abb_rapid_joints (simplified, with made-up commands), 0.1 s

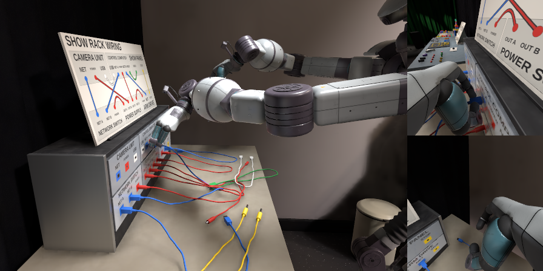R joints 121 61 -81 115 49 -97 126, 776 -348 1134, 45 17 -87, 35 -94 0, 21, tips 24 29 134, 25 87 135, 9 54 93. L joints 110 10 -84 66 33 -109 147, 956 46 980, 51 7 -86, 1 -100 -7, 1, tips 25 -42 134, 27 -71 136, 9 -56 79. Torso joints 422. Base. Camera 698 960 1275, 8 -96 -26, -100 -8 -1
T_ROB_R: MoveAbsJ [120.8,61.4,-80.9,114.9,49.5,-97.4,126.1], v10, fine, tool0;
T_ROB_R: g_MoveTo 21.3;
T_ROB_R: Set_thumb [24.2,28.9,133.6];
T_ROB_R: Set_index [25.1,87.1,135.2];
T_ROB_R: Set_middle [8.7,54.1,92.9];
T_ROB_L: MoveAbsJ [109.6,9.8,-83.9,65.6,32.6,-108.5,146.8], v10, fine, tool0;
T_ROB_L: g_MoveTo 1.4;
T_ROB_L: Set_thumb [24.7,-41.6,133.6];
T_ROB_L: Set_index [26.9,-71.1,135.9];
T_ROB_L: Set_middle [8.5,-55.6,78.5];
Set_torso [422.2];
Set_base [0.0,0.0,0.0];

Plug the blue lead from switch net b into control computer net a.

T_ROB_R: MoveAbsJ [120.7,61.3,-81.0,114.6,49.4,-97.2,126.0], v20, fine, tool0;
T_ROB_R: g_MoveTo 21.5;
T_ROB_R: Set_thumb [24.2,28.7,133.6];
T_ROB_R: Set_index [25.1,87.7,135.1];
T_ROB_R: Set_middle [8.7,54.1,93.0];
T_ROB_L: MoveAbsJ [110.3,9.0,-85.0,63.4,33.6,-107.0,146.5], v100, fine, tool0;
T_ROB_L: g_MoveTo 0.0;
T_ROB_L: Set_thumb [30.0,-68.6,117.7];
T_ROB_L: Set_index [33.2,-46.1,118.9];
T_ROB_L: Set_middle [8.5,-55.6,77.8];
Set_base [0.1,0.0,0.0];
